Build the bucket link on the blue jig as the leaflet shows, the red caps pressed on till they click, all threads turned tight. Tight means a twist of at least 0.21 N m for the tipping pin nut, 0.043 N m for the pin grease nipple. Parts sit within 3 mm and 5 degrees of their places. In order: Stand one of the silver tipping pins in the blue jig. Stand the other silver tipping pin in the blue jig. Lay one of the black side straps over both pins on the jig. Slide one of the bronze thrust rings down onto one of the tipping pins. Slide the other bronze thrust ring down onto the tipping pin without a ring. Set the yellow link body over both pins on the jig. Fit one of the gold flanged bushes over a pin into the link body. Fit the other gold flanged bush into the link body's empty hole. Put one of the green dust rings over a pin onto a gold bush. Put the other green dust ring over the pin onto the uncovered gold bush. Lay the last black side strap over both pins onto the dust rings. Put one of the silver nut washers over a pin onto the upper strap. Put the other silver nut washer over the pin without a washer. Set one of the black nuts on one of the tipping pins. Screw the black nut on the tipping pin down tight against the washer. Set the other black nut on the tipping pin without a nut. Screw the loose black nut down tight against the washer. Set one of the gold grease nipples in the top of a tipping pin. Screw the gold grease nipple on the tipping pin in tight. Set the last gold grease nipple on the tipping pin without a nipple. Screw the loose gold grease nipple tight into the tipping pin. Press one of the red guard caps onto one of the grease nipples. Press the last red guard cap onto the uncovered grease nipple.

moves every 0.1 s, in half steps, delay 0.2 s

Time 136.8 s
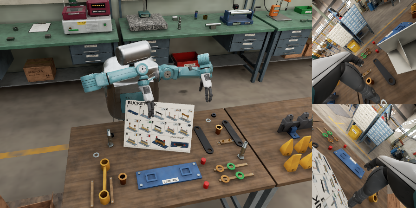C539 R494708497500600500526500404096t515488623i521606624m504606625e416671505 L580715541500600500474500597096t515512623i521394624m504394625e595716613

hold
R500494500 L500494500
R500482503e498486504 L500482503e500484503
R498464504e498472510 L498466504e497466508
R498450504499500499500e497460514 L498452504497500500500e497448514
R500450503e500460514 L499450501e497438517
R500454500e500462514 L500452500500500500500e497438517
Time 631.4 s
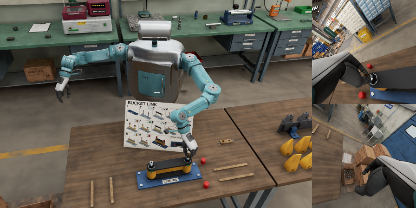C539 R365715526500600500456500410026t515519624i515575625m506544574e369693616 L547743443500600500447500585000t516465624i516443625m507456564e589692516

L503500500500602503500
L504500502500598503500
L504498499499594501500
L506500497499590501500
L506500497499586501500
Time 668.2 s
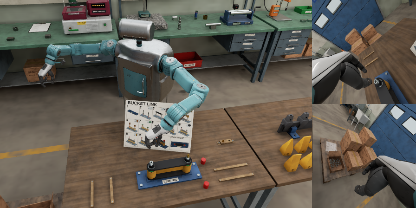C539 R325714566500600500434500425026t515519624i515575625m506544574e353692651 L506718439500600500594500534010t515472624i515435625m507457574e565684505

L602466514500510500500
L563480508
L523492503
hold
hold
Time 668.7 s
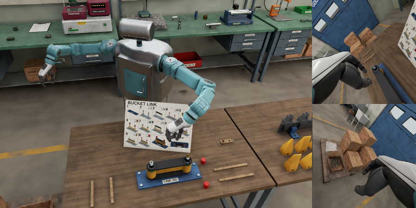C539 R325714566500600500434500425026t515519624i515575625m506544574e353692652 L526710442499600500596501528010t515472624i515435625m507457574e572681510

hold
hold
hold
Le494512494
Le492522494
Le490524493
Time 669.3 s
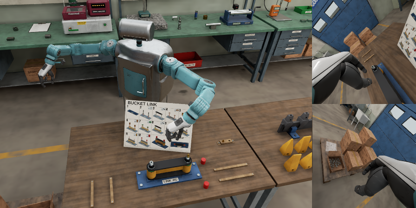C539 R325715566500600500434500425026t515519624i515575625m506544574e353693651 L525710442500600500596500528010t515472624i515435625m507457574e571682509

Le489526494
Le486526491
Le486522491
Le483526491
Le482528493
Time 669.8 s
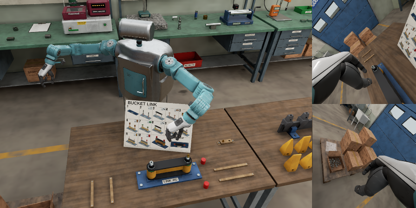C539 R325714566500600500434500425026t515519624i515575625m506544574e353692651 L525710442500600500596500528010t515472624i515435625m507457574e568689508

Le479526490
hold
hold
hold
L546498511501498499500
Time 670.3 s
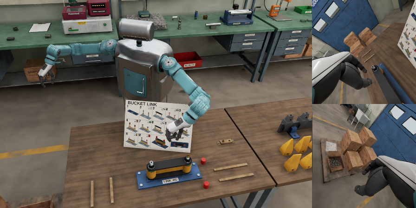C539 R325715566500600500434500425026t515519624i515575625m506544574e353693651 L525710442500600500596500528010t515472624i515435625m507457574e565694506

L589500523501496499500
L596508530500492500500
L577516531500490500500e572468555
L563520528500490500500e576430568
L553522527500490500500e565380571
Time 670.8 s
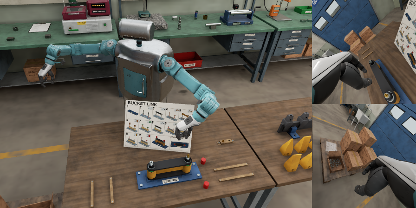C539 R325714566500600500434500425026t515519624i515575625m506544574e353693651 L541712446500600500595500532010t515471624i515435625m507457574e578690516

L545526526500488500500
L542530526500484500500
L546536528500484500500
L560544537500480500500
L575554547500476500500
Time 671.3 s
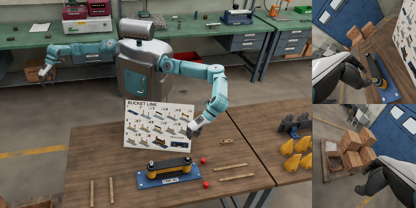C539 R325715566500600500434500425026t515519624i515575625m506544574e353692652 L554718453501600501591499542010t515471624i515435625m507457574e589665531

L585558554500474500500e524484560
L585556554500476500500e528508561
L577550551500480500500e527520554
L570542547501484499500e521520551
L571540548501484499500e519522549
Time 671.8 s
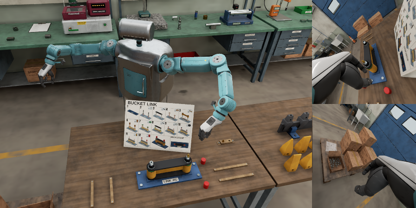C539 R325714566500600500434500425026t515519624i515575625m506544574e353692652 L574732465500600500580500560010t515471624i515435625m507457574e596662546

L574540551501482499500e519526551
L579544557500476500500e517524556
L582548563500472500500e514526561
L581552564501466499500e510526562
L576552565501464499500e507528565
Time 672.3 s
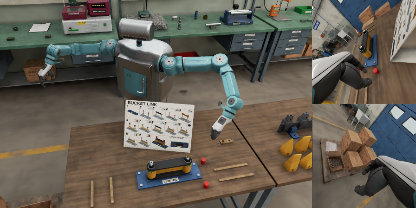C539 R325714566500600500434500425026t515519624i515575625m506544574e353692652 L594743479500600500567500574010t515471624i515435625m507457574e600669560

L575552564500462500500e504528560
L569550561500464500500
L558544552500470500500
L546536539500476497500
L528532523500484497500
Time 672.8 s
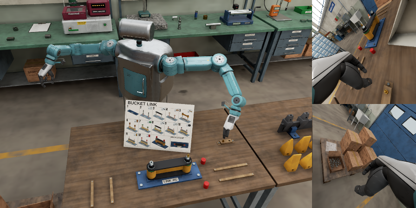C539 R325714566500600500434500425026t515519624i515575625m506544574e353693651 L613757495500600500541500591010t515471624i515435625m507457574e602676574

L511530509
L503520500
hold
hold
L499498501
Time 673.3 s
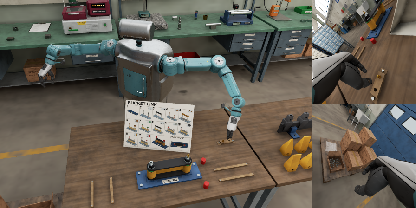C539 R325714566500600500434500425026t515519624i515575625m506544574e353693651 L618764499501600500532500595010t515471624i515435625m507457574e602679576

hold
hold
hold
L490512504500498500500
L481526507500496503500
L480538508500496503500
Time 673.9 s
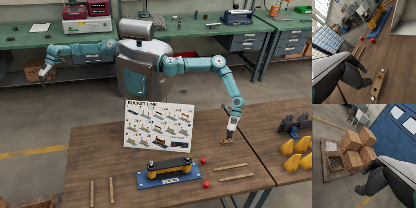C539 R325714566500600500434500425026t515519624i515575625m506544574e353693651 L617764499501600500531499595010t515471624i515435625m507457574e602679576

L481546507
L489540505500498500500
L496528501
L500514500
hold
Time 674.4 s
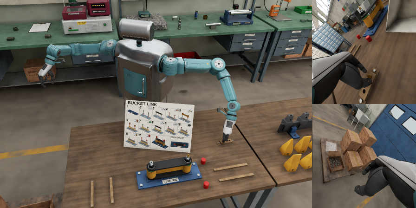C539 R325714566500600500434500425026t515519624i515575625m506544574e353693651 L614774501499600500529500596010t515471624i515435625m507457574e602685577

hold
Lt500498500i500502500
Lt500495500i500505500
hold
Lt499496500i500505500
Lt500496500i501505500
Lt500496500i501505500
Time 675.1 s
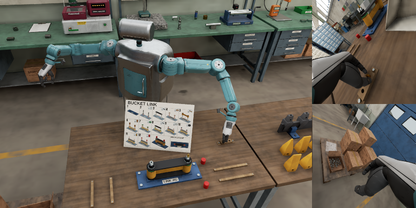C539 R325714566500600500434500425026t515519624i515575625m506544574e353693651 L614774501499600500529500596004t516467624i516439625m507457574e602685576

Lt500496500i501505500
Lt500499500i500503500
Lt500497498i500504498
Lt501494498i501506497m500500497
hold
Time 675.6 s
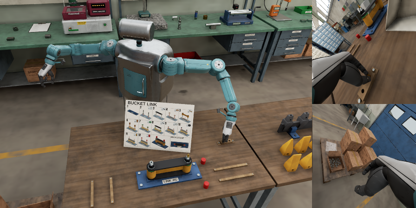C539 R325715566500600500434500425026t515519624i515575625m506544574e353693651 L614774501499600500529500596000t515464625i516444626m507457574e602685576

Lt501493499i501505499m500500497
Lt501493498i501506499m500500497
Lt501492498i501507498m500500497
Lt500491497i501509497m500500497
Lt500490497i501510497m500500497
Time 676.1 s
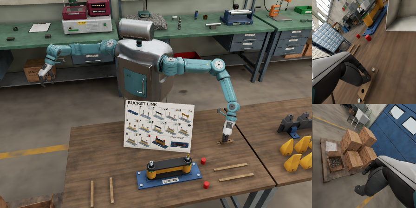C539 R325715566500600500434500425026t515519624i515575625m506544574e353693651 L614774501499600500529500596000t516463624i517446625m507457570e602685576

L500494500
L500480500t501489497m500500497
L500460500
L500438500e500450506
L490432484500502500500i502510496m500499498
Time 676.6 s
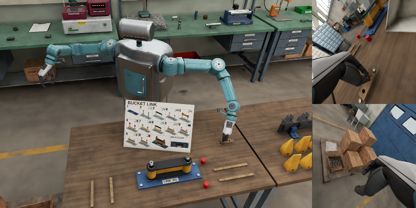C539 R325714566500600500434500425026t515519624i515575625m506544574e353693651 L614772501500600500529500596000t515462624i516446626m507457566e602682577

L477438458500506500500
L463448433499510501500
L454456417499510501500
L450460410497512500500
L450462407497512500500
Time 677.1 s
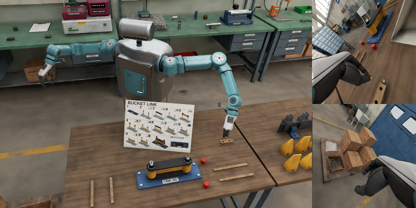C539 R325715566500600500434500425026t515519624i515575625m506544574e353692651 L608756491499600500533500594000t515462624i517446625m507456563e601671570

L450462407499512501500e490490426
L448462408499512501500
L444462410497512500500
L441462412497512500500t503490496m500499499
L437466417497512500500
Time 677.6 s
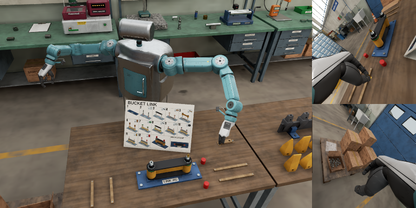C539 R325715566500600500434500425026t515519624i515575625m506544574e353693651 L594746467499600499543502590000t515462624i517446625m507456563e599670551

L430470421497512500500
L421472426497514500500
L415474432499514501500
L409478440497514503500
L404484448496514501500
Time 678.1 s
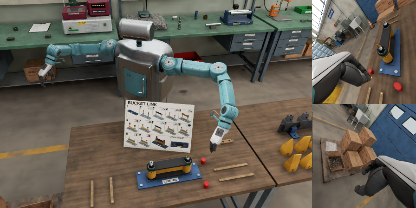C539 R325714566500600500434500425026t515519624i515575625m506544574e353693651 L576737446498600497554503584000t516462624i517446625m507455563e593675534

L399488455497514500500
L395490462497514500500
L392494471497512500500
L390498481497512500500
L390500486499514501500
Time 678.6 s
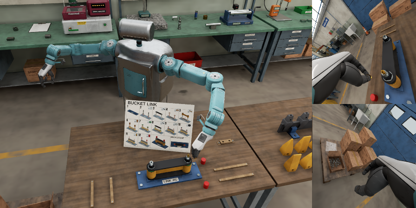C539 R325715566500600500434500425026t515519624i515575625m506544574e353693651 L549734434497600496564505577000t516462624i517446625m507455563e584682521

L389502488497514503500
L390504489497512503500
L391504491497512500500
L401502492497510500500
L415502492499510501500e455508468
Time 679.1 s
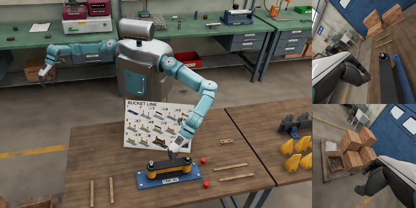C539 R325714566500600500434500425026t515519624i515575625m506544574e353693651 L520734431496600495572507569000t516462624i517446625m507455563e573689511

L436502494499508501500
L456500495
L476502498500502500500
L489500500
hold
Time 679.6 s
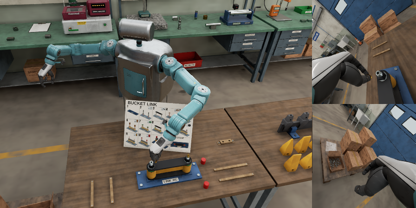C539 R325715566500600500434500425026t515519624i515575625m506544574e353693651 L502735430495600494577508564000t516462624i517446625m507455563e564691505

hold
hold
hold
L494506508501500501500
L485512517506500503500
L484516515
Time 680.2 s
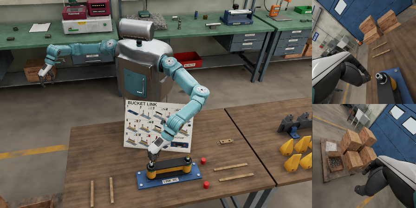C539 R325715566500600500434500425026t515519624i515575625m506544574e353693651 L501735430495600494577508563000t516462624i517446625m507455563e564691505

L488518511504500502500
L494514506
hold
L500500500
hold
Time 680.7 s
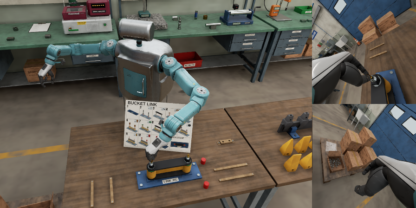C539 R325714566500600500434500425026t515519624i515575625m506544574e353693651 L499739433494600497577507564000t516462624i517446625m507455563e564692505

hold
L500502500
L500506500
L500508500
L500508500
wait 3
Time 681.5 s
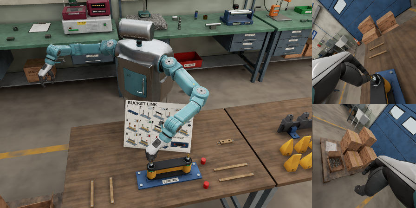C539 R325714566500600500434500425026t515519624i515575625m506544574e353693651 L499740433493600497577507564000t516462624i517446625m507455563e564692506

L500500497
L499496499
hold
L500498500
L500502500
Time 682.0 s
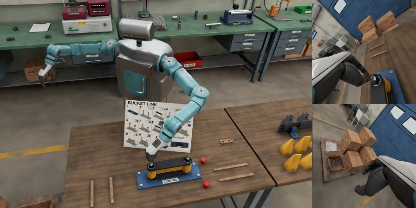C539 R325715566500600500434500425026t515519624i515575625m506544574e353693651 L498739433494600497577507564000t516462624i517446625m507455563e564692505

L500504500
L500506500
L500508500
hold
hold
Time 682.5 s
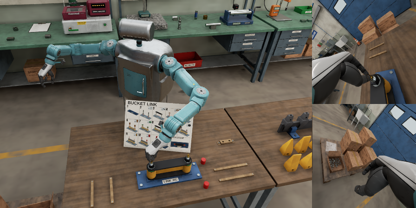C539 R325714566500600500434500425026t515519624i515575625m506544574e353693651 L498740433493600497577507564000t516462624i517446625m507455563e564693505

L501502499499500499500
hold
hold
Lt501492498i501507498
Lt500497499i500502499
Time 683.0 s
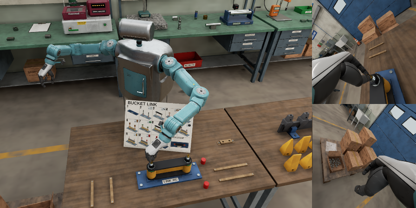C539 R325714566500600500434500425026t515519624i515575625m506544574e353693651 L498740433494600497577507564000t516463624i517446625m507455563e564693505

L500506500503500497500t500501500i500499500
L499510499504500493500t500501500i500499500
L499514499504500490500t500502500i500498500
L499516499504500490500t500503500i500497500
Lt500506500i499491500m500500502
L500512500t499509500i498490500
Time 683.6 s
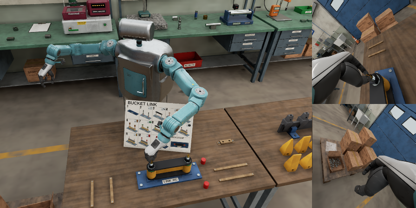C539 R325714566500600500434500425026t515519624i515575625m506544574e353693651 L498741433499600499577501564001t516466624i517443625m507455563e561693504

Li498491499m500501505
Lt499502500i499497500m500502508
Lm499501505
hold
Lm500500502
